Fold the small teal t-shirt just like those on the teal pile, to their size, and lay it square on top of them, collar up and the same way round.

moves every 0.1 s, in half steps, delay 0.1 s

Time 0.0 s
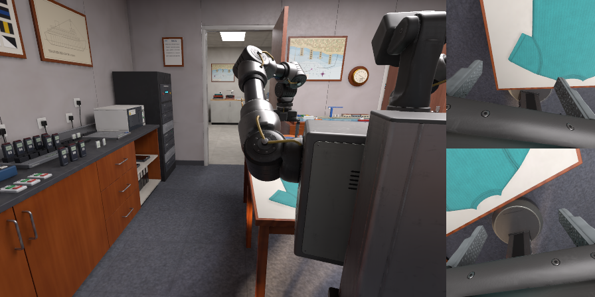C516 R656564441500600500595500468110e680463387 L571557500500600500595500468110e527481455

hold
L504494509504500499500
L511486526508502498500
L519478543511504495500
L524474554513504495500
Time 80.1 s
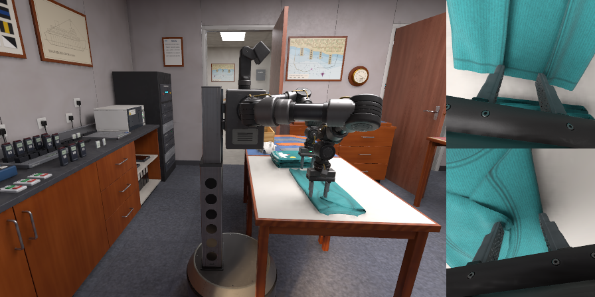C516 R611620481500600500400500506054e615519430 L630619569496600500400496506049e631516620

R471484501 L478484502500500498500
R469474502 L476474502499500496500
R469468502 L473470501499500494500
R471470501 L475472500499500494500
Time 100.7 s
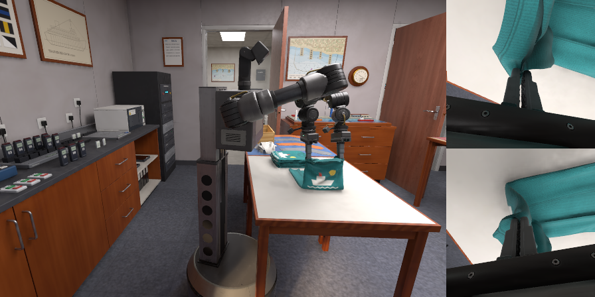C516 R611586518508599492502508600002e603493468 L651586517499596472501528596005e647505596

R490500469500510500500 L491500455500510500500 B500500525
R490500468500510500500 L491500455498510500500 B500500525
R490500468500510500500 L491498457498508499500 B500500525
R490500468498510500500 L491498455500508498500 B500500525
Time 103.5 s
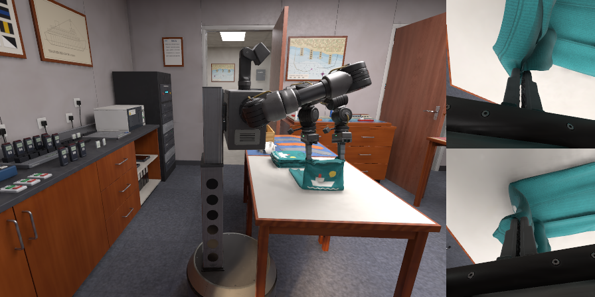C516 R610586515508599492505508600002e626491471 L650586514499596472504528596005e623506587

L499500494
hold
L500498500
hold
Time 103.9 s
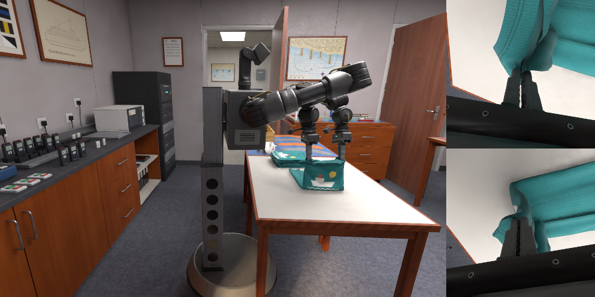C516 R610586515508599492506508600002e626491471 L650586513499596472504528596005e623506586

hold
hold
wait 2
R496496507 L496496507500502500500
R491490515500502500500e491478523 L493492512498502500500
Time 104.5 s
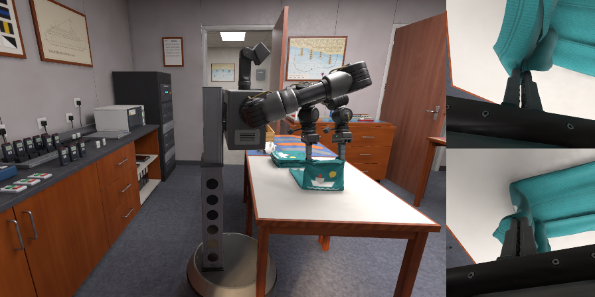C516 R610586515508599492506508600002e626491471 L650586513499596472504528596005e623506586

R491488521498502500500e489468530 L492488518496502499500
R491488523e489470532 L492488525
R492490527498500500500e492480533 L492490527496500501500
R493494529498500500500 L492492527
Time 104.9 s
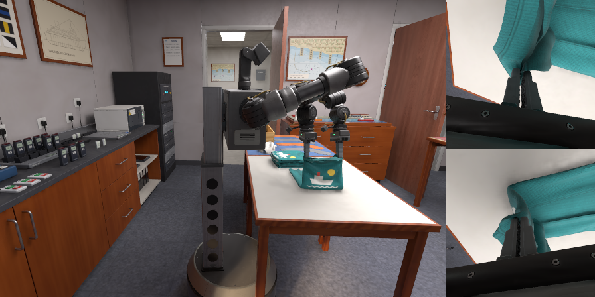C516 R609584519508599491507509599002e625486476 L648584516499596471506529595005e624505592

R491498529 L491498529496500501500
R490502534496500501500 L490502534496500499500
R489510536494500501500 L489512538494500501500
R489520538494502500500 L489520538494500501500
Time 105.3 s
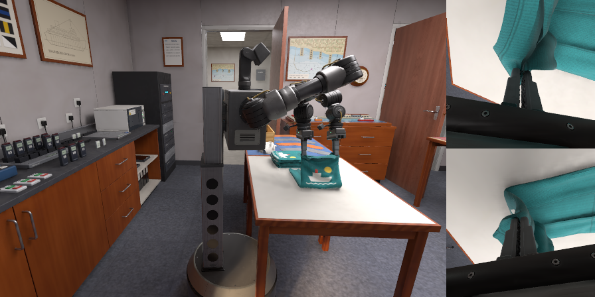C516 R607584525507599489507510599002e624485485 L647584523499595468506532595005e625505602

R490528540492502500500 L489528538494500501500
R491532539492500500500 L491532537494500500500
R495534536492500500500 L495534536494500501500
R501534535494500500500 L499534535494500501500
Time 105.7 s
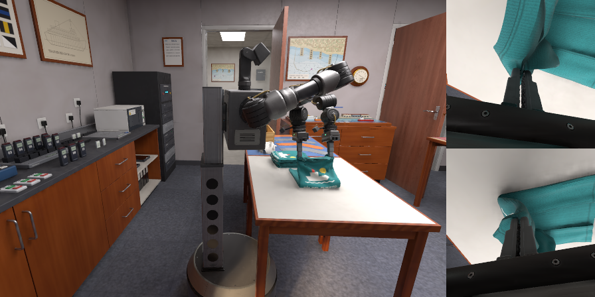C516 R605589533507598483507516598002e624489499 L645589531498593464505536593005e626510613

R502534532494500500500 L503536534
R504536532492502500500 L504538532496500499500
R505538530 L505538530494500500500
R505538530494500501500 L505538530
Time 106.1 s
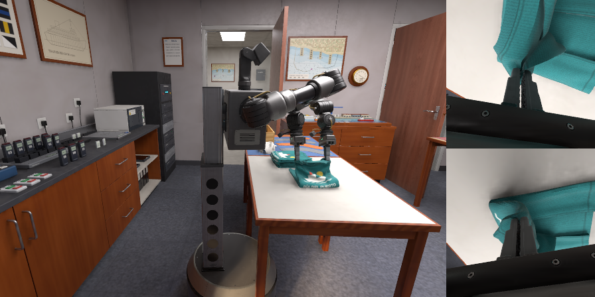C516 R605597541507597477508522597002e623496511 L645597538498592461505539592005e627516622

R506536525494500500500 L505538528496500501500
R506536523494500500500e488526542 L506536523
R505534521496500499500 L507534521498500499500
R507534521496500499500 L509532518498500499500
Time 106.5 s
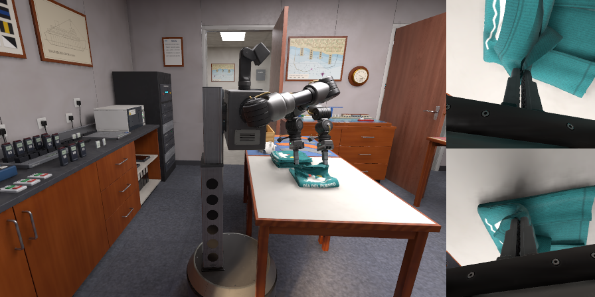C516 R607605546506596473508527596002e622503519 L646605544497591458505542591005e626523628

R508530516 L509530518
R508528516498500500500 L508528516498500500500
R506524515 L506524515
R503520514 L503520514e500506506
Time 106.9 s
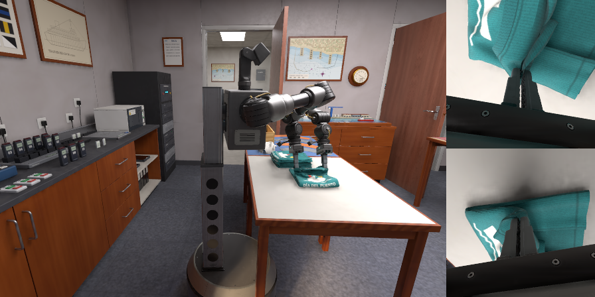C516 R608612550506595470508529595002e620509525 L648612548497590457505543590005e625527631

R503516512 L503516512
R502514508e501520504 L502514510
R501508504e500516502
Re500506500
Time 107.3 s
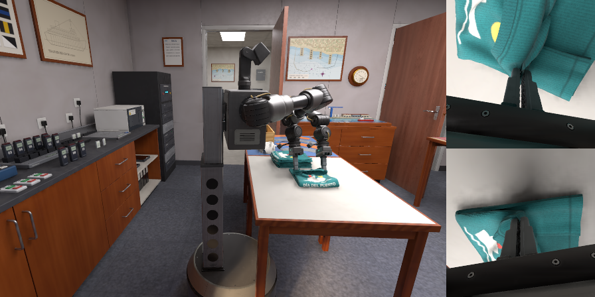C516 R609616553506595470508529595002e620513527 L649616551497590457506543590005e625529632

hold
L500500500
hold
hold
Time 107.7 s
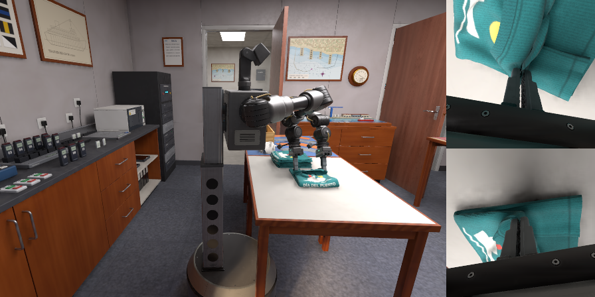C516 R609616553506595470508529595002e620513527 L649616551497590457506543590005e625529632

R502502500 L502500500
R504502501 L506502499
R504502501 L506502499
R504502499498500500511 L506502499500500500510
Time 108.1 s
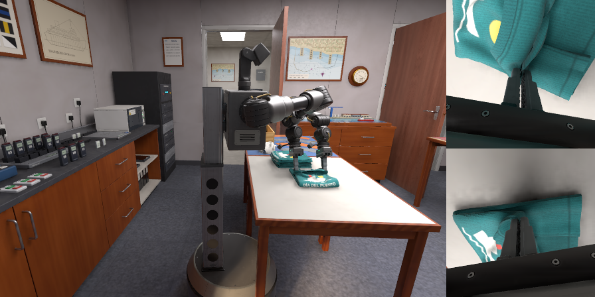C516 R610616553506595470508529595002e620513527 L650616551497590457506543590005e625530632

R502500491 L504498493
R500496485500500500521 L501494487500500500520
R500494485 L498492486
R498496486500500500516 L498494486500500500509
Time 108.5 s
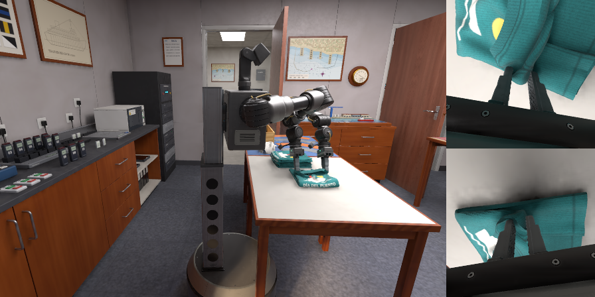C516 R610616551506595470508530595023e620513526 L650616549497590457506543590025e625529631

R499496488 L499496490
R499496490500500500510 L500496492500500500510
R500498492 L498496492
R498498492 L499496494
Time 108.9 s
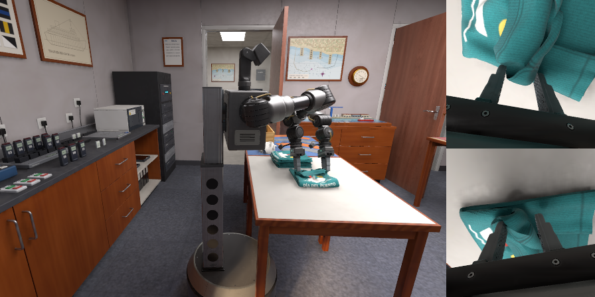C516 R610615549506595470508530595044e621512524 L650615547497590457506543590044e626529629

L499498496
hold
L500500500
hold
R500500500
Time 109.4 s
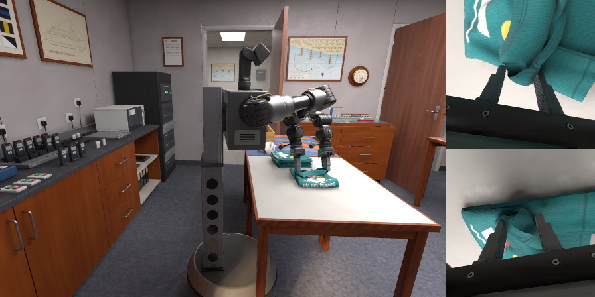C516 R610615548506595470508530595044e622512523 L650614546497590457505543590044e626529628

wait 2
R501500498509500496511 L496498499513500501509
R503498495518498491521 L494498500525500502518
R504496491520498491500 L495496495530500503500
R504498491516498492521 L493498496526500504510
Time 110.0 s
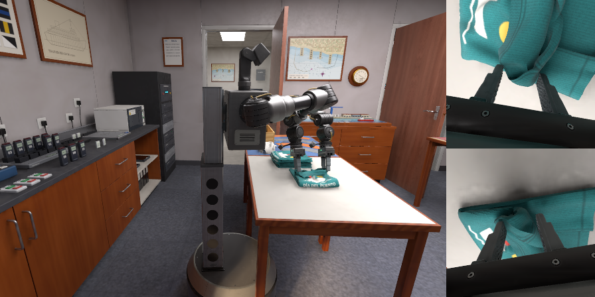C516 R610615548509597476508523597053e623511520 L649614547497593465505535593059e627526623

R503498495511498493500 L494500500520500505500
R502500500507500494507 L494500501516502504508
R503500497505500495500 L494500501513502503500
R504500491505500495507 L492502500511500503506
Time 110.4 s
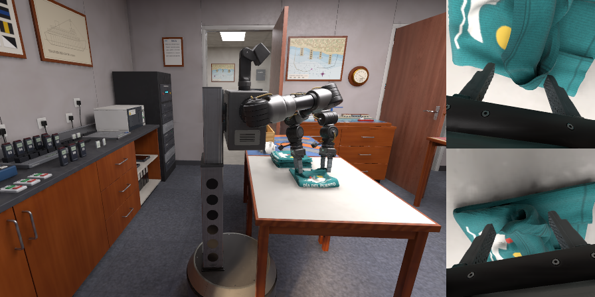C516 R611615547514598485508514599081e625511515 L648614546493598480505521598077e628522611

R504502491504498493500 L491502498512500505500
R504506493507498494506 L493504498512500505506
R504510493509498494500 L493508498514502505500
R504512493511498493505 L494510500516502504506
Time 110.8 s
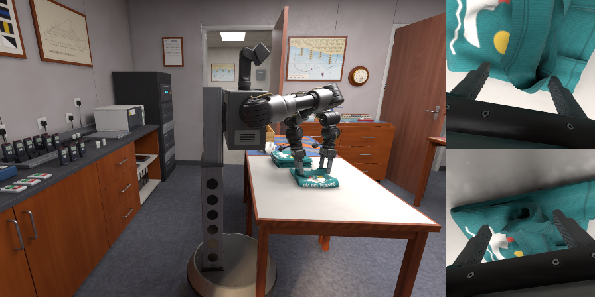C516 R612615545519598489508510599094e626511513 L646615546490599488505512599089e627521604

R502514493511498495500 L492510500516502504500
R502512493510498498500 L494508500513502503505
R503510495507498496500 L494506501509502502500
R503506497505498497500 L497504503506500500500
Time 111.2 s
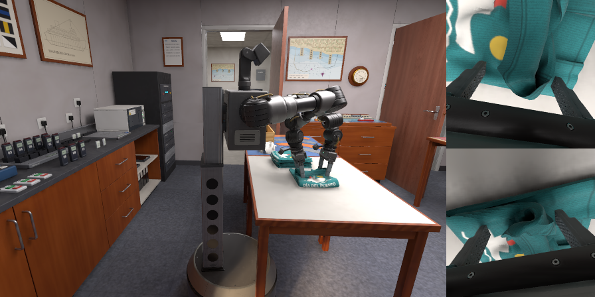C516 R613618543522597497507502600099e628514509 L645617546487599499506502600100e626521595

R500504500 L499502502502500501500
R500502500500500500503
R500500500500500500500
hold
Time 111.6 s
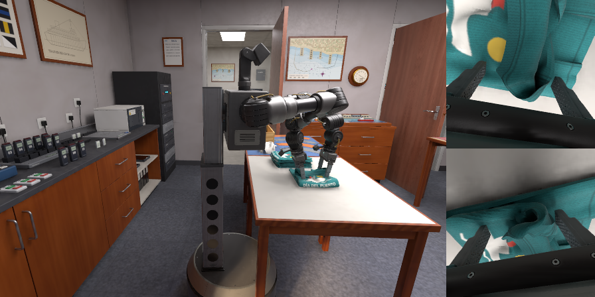C516 R613619543524597499506499600099e628515508 L645617546486599501506500600100e626522593

hold
R500500500500500500497
hold
hold
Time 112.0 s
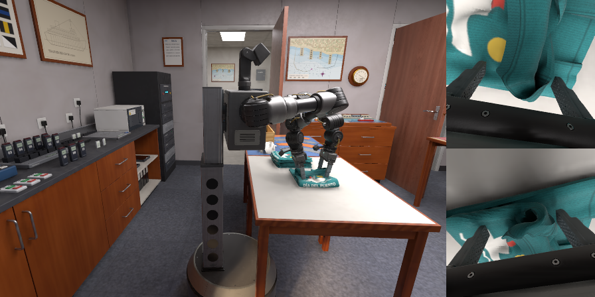C516 R613619543524597499506499600100e628515508 L645617546486599501506500600100e626522593

R499500504 L499500504502500500503
R498500509502500501500 L498500509
R498498517 L500498515502500500500
R500496523504500499500 L501498518504500501495
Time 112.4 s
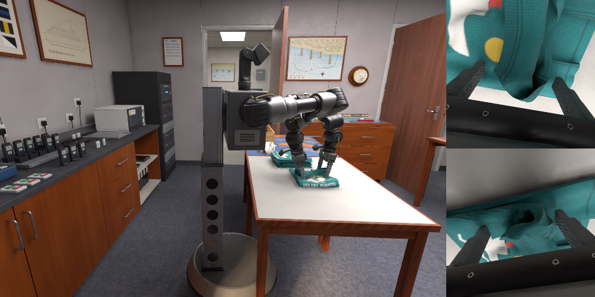C516 R613619544523597500506498600099e628515508 L645617547487599502506499600103e626522594

R501496529506498499500 L502498522506502500500
R502496532506498500497 L502496522506502499491
R503496534506498500497 L502496524506500499500
R501494535508498500495 L500496525506500500496
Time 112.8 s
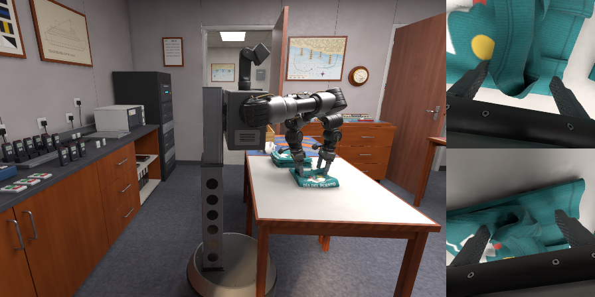C516 R613618551524597504505495600099e628515510 L645617552487599506507495600094e626521595

R503494534508498498500 L500496525508502500500
R502494531508498498500 L502494522508502500500
R501494529510498499500 L500494523510502499500
R501492527512498499495 L500494523512502499496
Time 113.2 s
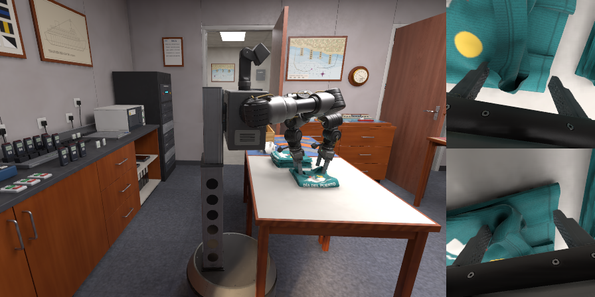C516 R614617558524596510503489599094e627515511 L645616557487598512508489599090e626519596

R503490526516496500500 L500492523516502500500
R501488527518496499496 L500490525518502499497
R502488524518496499500 L500490523518502497500e493484471
R500488525518496497495e507502478 L500490523518502499495e491482463
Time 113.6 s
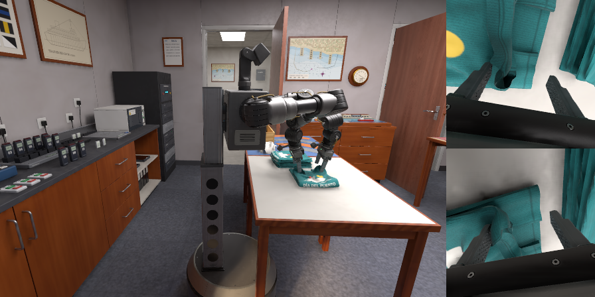C516 R614615563524595522501477597085e629516508 L645614562488596524509477597083e626518592

R500488525518494499500e508504475 L500490523518502499500e490488461
R499490521518494499492 L501490518518502499494
R502490516516496500500 L500492516518504499500
R502490516514498498493 L502490514516502498492
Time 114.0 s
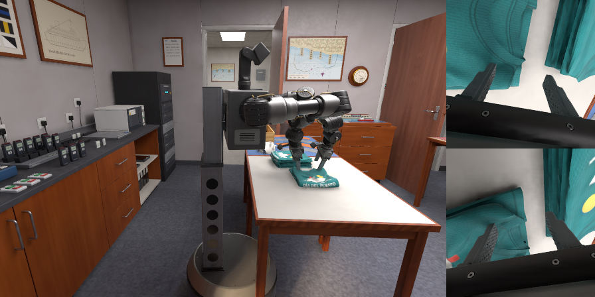C516 R614613568524591535497465594072e630518502 L645612567489592537511464593072e624515585

R502488516512498499500 L499490513512502499500
R500488515510498499491 L500490515510502499492e493492481
R499488513508498500500 L502488514508502500500e494490485
R501490510506498500500 L501488510506500499500e496490493
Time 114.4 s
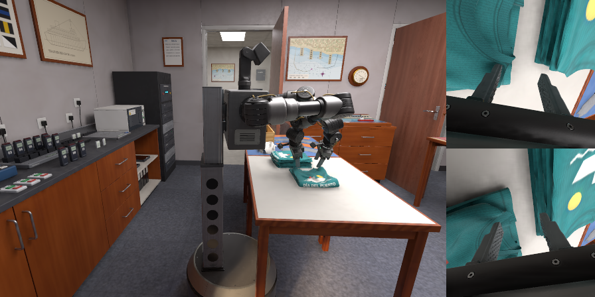C516 R615610571524587543495457590056e631519498 L645610570490589545512456589056e622514580

R500494506 L499494504504500499500
hold
hold
hold
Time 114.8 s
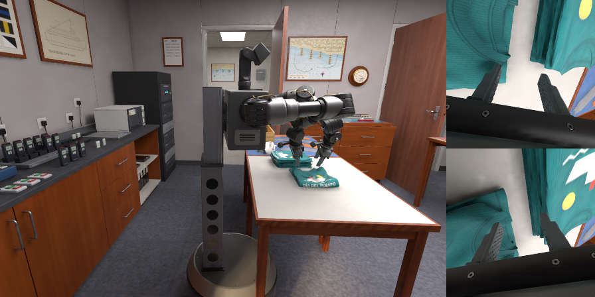C516 R615609572523586545495455589056e631520497 L646609571491588547512454588056e621513578

R499494488494500501500 L500494502494500500500
R497490474489500505500 L501486504487500497500
R499484465485502508500 L500476506484498496500
R500480459484502510497 L498472509483498496497
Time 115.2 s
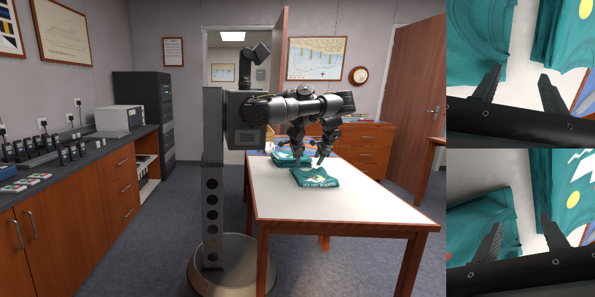C516 R614608569521589540496460592056e631517497 L646607571492591542511459591056e623511583

R501476448484502510500 L496468509483498496500
R508474442484502508500 L495464514483498496500
R513470439482502509500 L490464519481498497500
R520468439480502511500e493450465 L488466524481500497500
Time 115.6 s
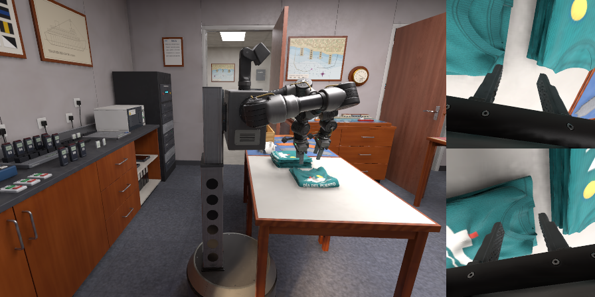C516 R615602558516594529500471596053e631509492 L645600574494595529509471595053e624503597

R528466441480502511500 L487466528481500497500
R538466445482502511500 L481468530481498499500
R545468449484502510497 L479472530483498498497
R551470458484502508500 L479476530483498496500
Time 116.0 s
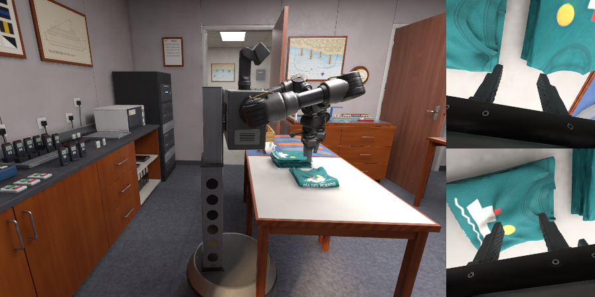C516 R622595545508598516503484599053e630499483 L641593580497599516508485599053e623496616

R554474468482502509500 L479480530483498496500
R554478476484502508500 L479484532485500498500
R549482483487502507500 L481488530487500499500
R544486487491502504500 L483492523489498499500
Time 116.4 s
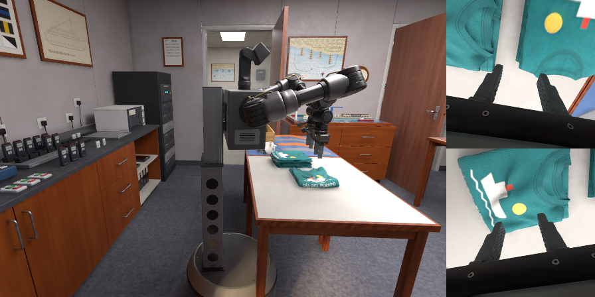C516 R633590539502600504505496600050e628494480 L637589586499600504507496600053e619493634

R537488491494500501500 L486494518
R530492495 L487494516498500500500
R516496500
hold
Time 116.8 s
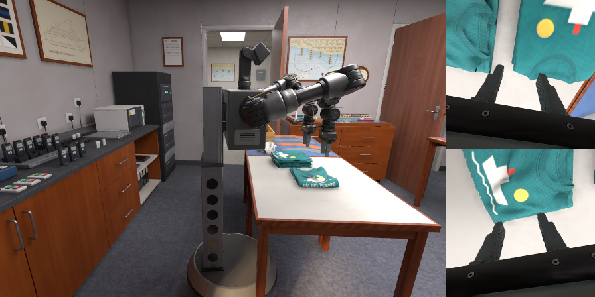C516 R641588537500600500506500600050e628493482 L634588590500600500506500600050e616493643

R502500500 L500500500
hold
L498500500
R504502501 L488500501500500498500
